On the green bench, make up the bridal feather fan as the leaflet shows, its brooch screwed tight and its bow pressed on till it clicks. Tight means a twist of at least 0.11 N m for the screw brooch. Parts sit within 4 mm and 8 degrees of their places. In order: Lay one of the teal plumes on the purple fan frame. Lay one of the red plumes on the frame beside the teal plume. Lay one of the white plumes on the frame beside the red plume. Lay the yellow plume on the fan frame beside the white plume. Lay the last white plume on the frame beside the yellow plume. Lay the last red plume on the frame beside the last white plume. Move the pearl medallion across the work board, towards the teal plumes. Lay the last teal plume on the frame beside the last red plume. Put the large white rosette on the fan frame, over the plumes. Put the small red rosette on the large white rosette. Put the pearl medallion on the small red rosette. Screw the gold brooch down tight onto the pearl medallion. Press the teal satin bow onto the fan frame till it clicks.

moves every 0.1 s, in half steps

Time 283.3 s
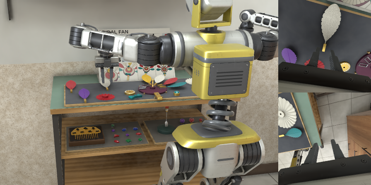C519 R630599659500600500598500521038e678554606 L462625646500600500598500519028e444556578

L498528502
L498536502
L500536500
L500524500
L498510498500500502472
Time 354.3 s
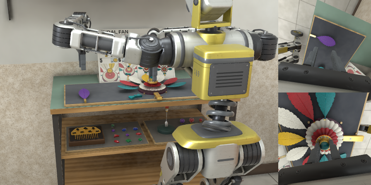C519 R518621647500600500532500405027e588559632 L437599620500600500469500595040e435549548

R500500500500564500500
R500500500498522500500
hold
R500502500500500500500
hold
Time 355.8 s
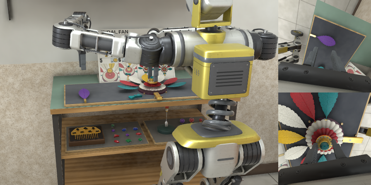C519 R518621647500600500556500417042e588560632 L437599620500600500469500595040e435550548

R500500500500390500500e500498500 Le500500498
R500500500500390500500
R500500500500390500500
R500500500500390500500
R500500500500390500500e500500502
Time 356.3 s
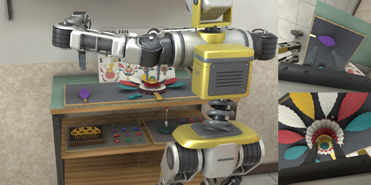C519 R518621647500600500600500507042e588561632 L437599620500600500469500595040e435550548

R500500500498390500500
R500500500500390500500
R500500500500390500500e500498500
R500500500500390500500
R500500500500390500500
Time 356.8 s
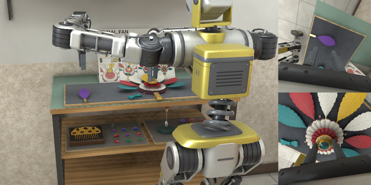C519 R518621647500600500544500590042e588561632 L437599620500600500469500595040e435549548

R500500498500390500500
R500500500500390500500e500496500
R500500500500390500500
R500500500500390500500
R500500500500390500500
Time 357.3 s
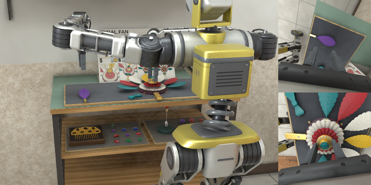C519 R518621647500600500444501583042e588562632 L437599620500600500469500595040e435550548

R500500502500390500500e498494500
R500500500500390500500
R500500500500396500500
R500500500500424500500
R500500500500456502478
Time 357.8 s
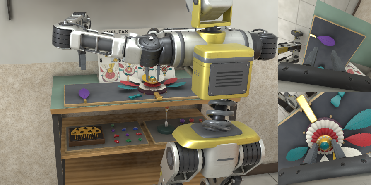C519 R518621647501600500400501505042e588562632 L437599620500600500469500595040e435550548

R500500500500480500500
R500500500500494500500
hold
R500500500500508500492
R500500500500546500500
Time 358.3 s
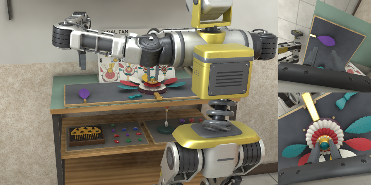C519 R518621647500600500400500498027e588562632 L437599620500600500469500595040e435550548

R500500500500588500500e502496500
R500500500500606500500
R500500500500608500500
R500500500500608500500e498494500 Le500500498
R500500500500608500500
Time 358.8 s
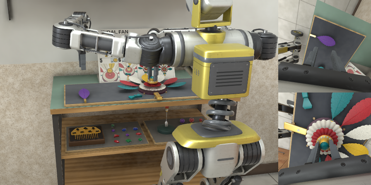C519 R518621647500600500439500579027e588561632 L437599620500600500469500595040e435549548

R500498500500608500500
R500498500500610500500
R500498500500610500500e498494500 Le500500500
R500498500500608500500
R500498500500608500500
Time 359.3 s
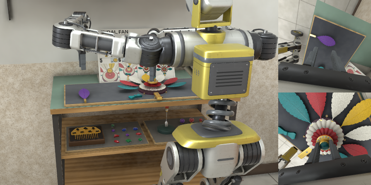C519 R518621647500600500536500593027e588561632 L437599620500600500469500595040e435549548

R500498500500610500500
R500498500500610500500e500496500
R500498500500608500500
R500498500500608500500e500494500
R500498498500606500500
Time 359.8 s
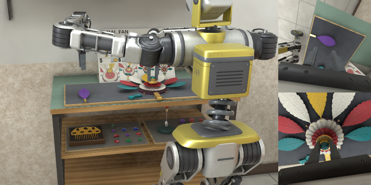C519 R518621647500600500596500526027e588560632 L437599620500600500469500595040e435549548

R500498498500594500500
R500498498500580500500e500496500 Le500502500
R500498500500574500500
R498498500500568502500
R498498500500544502500
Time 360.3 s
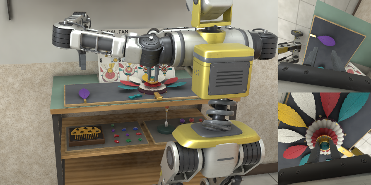C519 R518621647501600500583500444027e588560632 L437599620500600500469500595040e435549548

hold
hold
hold
R498500502500504500515
hold
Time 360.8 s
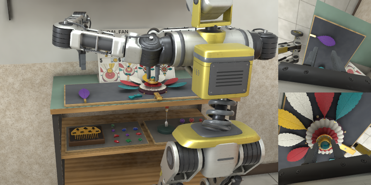C519 R518621647501600500579500438042e588560632 L437599620500600500469500595040e435549548

hold
R500500500500500502500
R500490500
R500474500
R496464494500484500500
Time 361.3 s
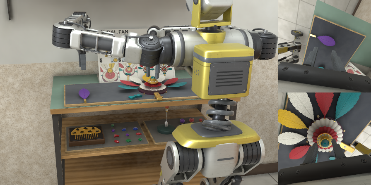C519 R518617647500600500579500439042e588559632 L437599620500600500469500595040e435549548

R491466485500456500500e492474496
R483476479500430500494
R479488475500414498500
R478498471500406498500
R478502471500404500500
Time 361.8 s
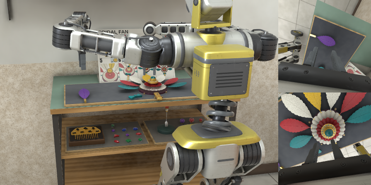C519 R513613641500600500600500509036e584556631 L437599620500600500469500595040e435550548

R478502471498404500500e481502491
R478502471498406500500e479498489
R478504469500406500500e481502489
R478510469500404500500e483510489
R476512468500404502500e479508489
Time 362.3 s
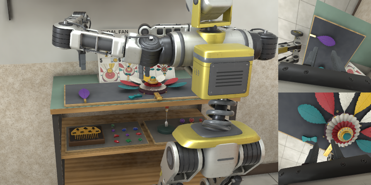C519 R507614632500600500555500584036e579557628 L437599620500600500469500595040e435549548

R474518468500404500500e479510485
R474524466500404500500e473516484
R474528464500406500500e475516484
R474528466500410500500e475518480
R476528468500414500500e473518480
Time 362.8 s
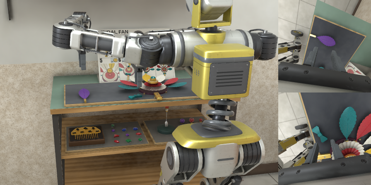C519 R499621623501600500470500595036e572561623 L437599620500600500469500595040e435550548

R479524475500430500500e481512485 Le500500500
R487516481500454502500e492530492
R494506494500478500500e498542494
R500502500
hold
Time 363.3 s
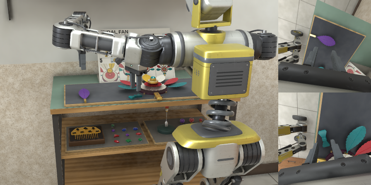C519 R497624620501600500443500582036e569568620 L437599620500600500469500595040e435549548

R500500500500500500500
hold
hold
R500514500
R500530500500498502500
R500540500e500534496
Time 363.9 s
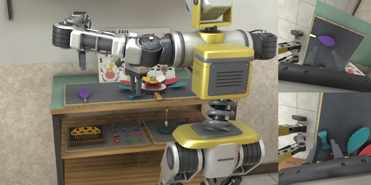C519 R497628620500600500442500581036e569570620 L437599620500600500469500595040e435549548

R502540502e500546492
R502526500e500532494
R502512500500500500496e500512498
Re500502500
R500500500500500500496
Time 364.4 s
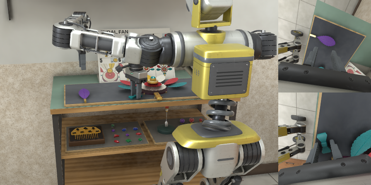C519 R497633620500600500442500582029e570577619 L437599620500600500469500595040e435549548

hold
R500500500500500500496
hold
R500500500500500500496
hold
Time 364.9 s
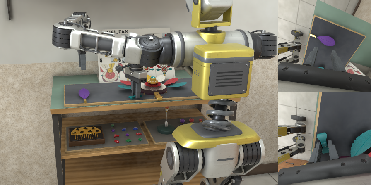C519 R497633620500600500442500582021e570576619 L437599620500600500469500595040e435549548

R500500500500500500496
hold
R500500500500500500496
hold
R500496500
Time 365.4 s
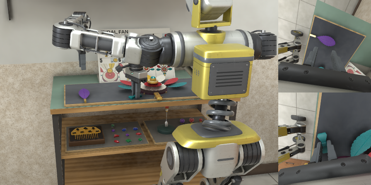C519 R497633620500600500442500582015e570576619 L437599620500600500469500595040e435549548

R498482498500500500496e496476504
R504468498500502500500e503464512
R538464504500518500506
R573468512500536500500
R595482518500546500500
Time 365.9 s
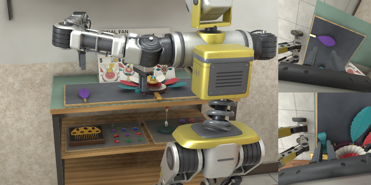C519 R508625621499600501458499591013e578571626 L437599620500600500469500595040e435550548

R597498516498548498506
R577504511498538498500
R550502507500524498500
R526502504500512498500
hold
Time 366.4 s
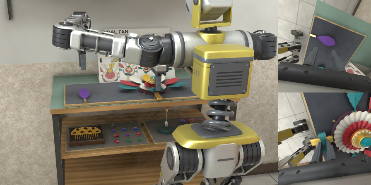C519 R523626624500600500481500598013e594574633 L437599620500600500469500595040e435550548

hold
hold
R502512500
R506522502e506506500
R504522502e508504500
R500514500500500502500
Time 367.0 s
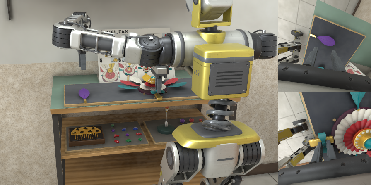C519 R523629624500600500481500598013e595575633 L437599620500600500469500595040e435549548

R500510500
R500508500
R500508500
hold
R500506500
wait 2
R500504500
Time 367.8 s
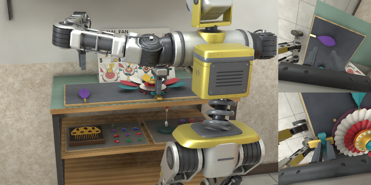C519 R523630624500600500481500598013e595575633 L437599620500600500469500595040e435549548

R500502500500500500510
R500500500
hold
hold
R500496500
R500482500
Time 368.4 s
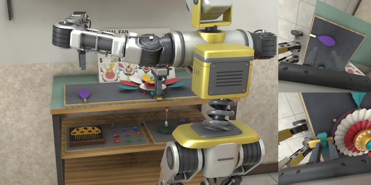C519 R523629624500600500481500598023e595575633 L437599620500600500469500595040e435549548

R502462500
R510432501
R524410501
R556410499
R588422499e577460519
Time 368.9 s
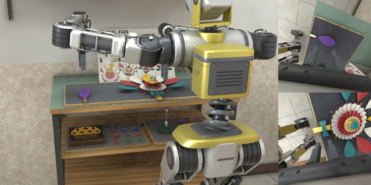C519 R532609624499600500481500598023e601567636 L437599620500600500469500595040e435549548

R610436501e603444516 Le500498500
R616448499498500498537e612452507 Le500502500
R612456499e612460497
R600460500e601460488
R574470498e575472486
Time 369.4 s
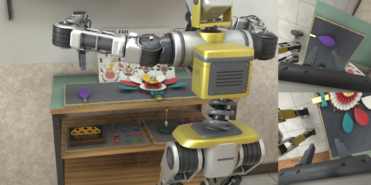C519 R559597624500600500482500598060e629554637 L437599620500600500469500595040e435549548

R548482499e549488489
R522494501e526494494
R506498500e506498498
hold
R500500500500500500500
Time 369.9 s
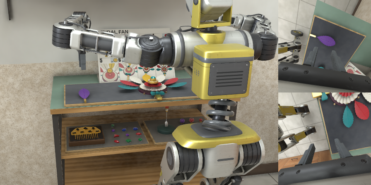C519 R566594624500600500481500598060e636553635 L437599620500600500469500595040e435549548

hold
hold
hold
hold
hold
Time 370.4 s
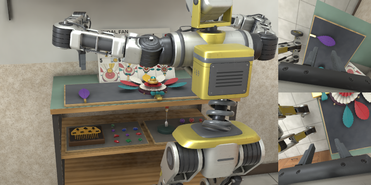C519 R566594624500600500481500598060e636553635 L437599620500600500469500595040e435549548

hold
hold
hold
hold
hold
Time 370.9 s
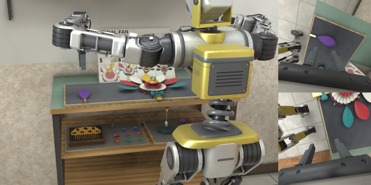C519 R566594624500600500481500598060e636553635 L437599620500600500469500595040e435549548

done
